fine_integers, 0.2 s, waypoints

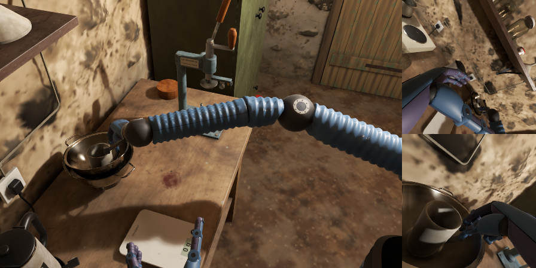R 1124 -105 1005, 31 -7 -95, 71 -64 28, 4, tips 14 32 144, 25 48 143, 7 54 142, -9 35 58. L 736 309 1283, 56 -82 7, -79 -52 33, 116, tips 15 27 139, 23 -111 142, 6 -111 142, -11 -112 137. Camera 566 615 1864, 23 -70 -68, -95 -32 1
112371,-10475,100493,26562,12210,3789,371,1389,3248,14417,2465,4836,14267,701,5401,14201,-886,3541,5783,73615,30900,128295,16085,-5290,14388,11620,1511,2679,13883,2302,-11094,14215,600,-11082,14210,-1052,-11152,13746

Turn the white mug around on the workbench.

112656,-10630,100299,26584,12210,3858,0,2089,6848,13817,1718,2485,12897,537,3540,13234,-884,3483,5810,73604,30906,128307,16090,-5284,14387,11620,1505,2676,13883,2307,-11093,14215,601,-11079,14211,-1055,-11149,13747
